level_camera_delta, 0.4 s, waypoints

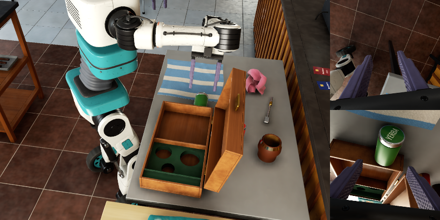R 160 869 1041, -12 78 -61, 99 5 -13, 88. L -25 794 1609, 0 100 0, 95 0 31, 50. Base. Camera 973, 0 69 72, 100 0 0

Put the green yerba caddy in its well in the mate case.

R504513519477508498500 L500500500500500500500 B500500500
